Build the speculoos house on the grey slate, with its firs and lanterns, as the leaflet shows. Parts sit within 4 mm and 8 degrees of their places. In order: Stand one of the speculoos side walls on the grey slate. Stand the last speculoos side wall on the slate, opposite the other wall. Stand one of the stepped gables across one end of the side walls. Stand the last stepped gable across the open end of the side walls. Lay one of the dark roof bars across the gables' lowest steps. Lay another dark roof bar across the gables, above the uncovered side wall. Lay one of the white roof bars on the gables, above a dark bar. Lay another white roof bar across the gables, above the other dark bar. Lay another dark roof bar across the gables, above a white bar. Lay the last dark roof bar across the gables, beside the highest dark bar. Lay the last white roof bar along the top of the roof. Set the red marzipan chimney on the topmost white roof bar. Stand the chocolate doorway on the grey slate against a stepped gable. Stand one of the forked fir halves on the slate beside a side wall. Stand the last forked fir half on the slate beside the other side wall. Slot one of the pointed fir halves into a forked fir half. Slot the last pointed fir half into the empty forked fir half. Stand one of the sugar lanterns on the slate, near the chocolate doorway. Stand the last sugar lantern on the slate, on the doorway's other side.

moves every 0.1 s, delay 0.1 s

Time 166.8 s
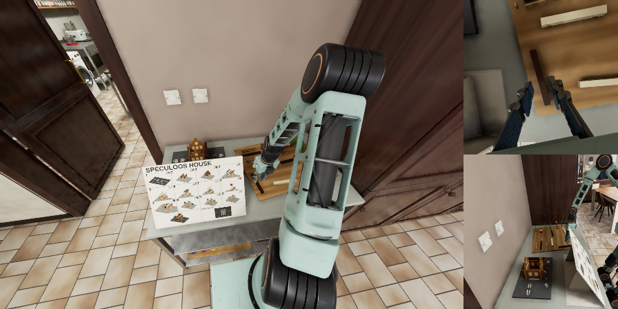C545 R535668374494599516594500535033e543524318

hold
R499507501
R498515502500499500500
R498519503
R499519503
R500514502
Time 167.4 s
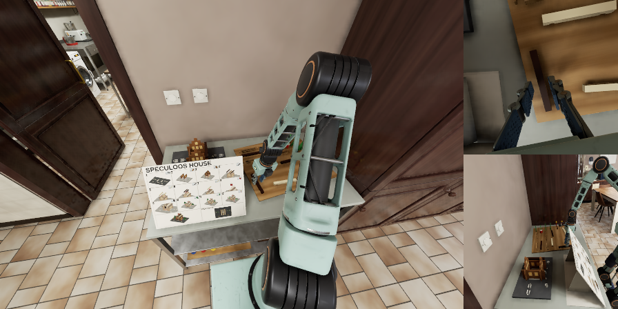C545 R534675375493599516593500536033e543527322

R500509502
hold
hold
R500500500500500500475
hold
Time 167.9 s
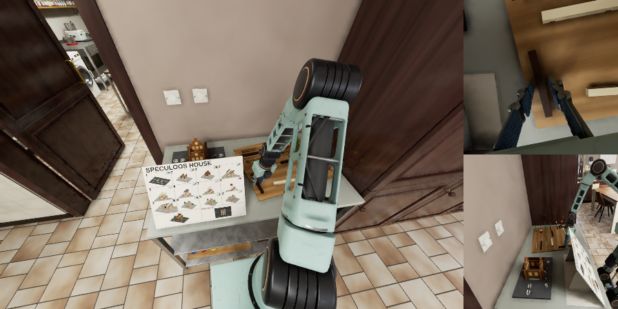C545 R534678376494599516593500536033e543530325

hold
hold
hold
hold
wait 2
R500489500
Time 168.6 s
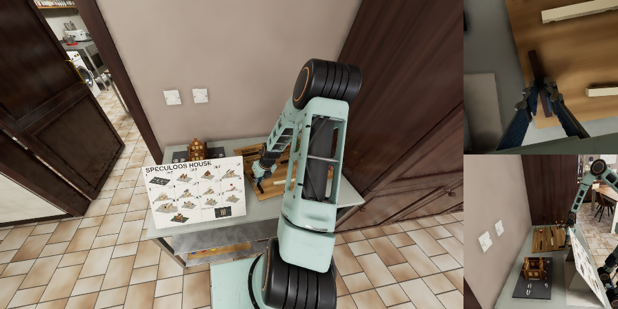C545 R534678376494599516593500536014e543531326

R499476501
R497463502
R494455504
R488451507499501500500
R483451511
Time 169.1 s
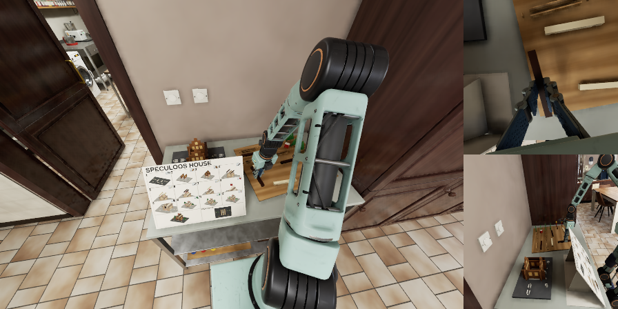C545 R532661377494599516594500535014e541522316

R477454515500501500500
R472459518500502500500
R468465521
R463470525500502500500
R461476526500503500500
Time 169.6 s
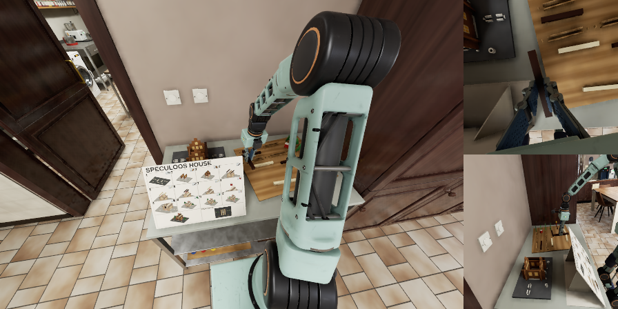C545 R518638387495599516595500533014e532515307

R459480526
R458484527500502500500
R457487527501503500500
R454489526501503501500
R453490524501502501500
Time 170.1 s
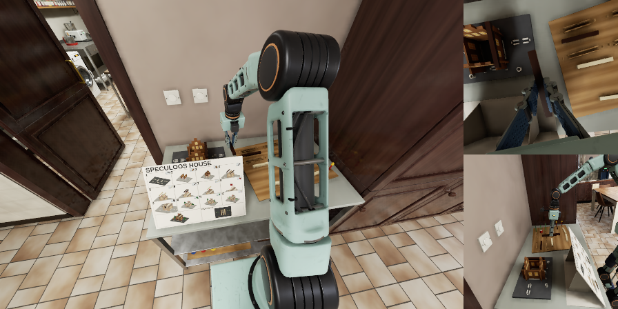C545 R494629401496599515596500528014e522519314

R453493523501502500500
R451496522501502500500
R450500519501503500500
R450503515501503501500
R449507511501502501500
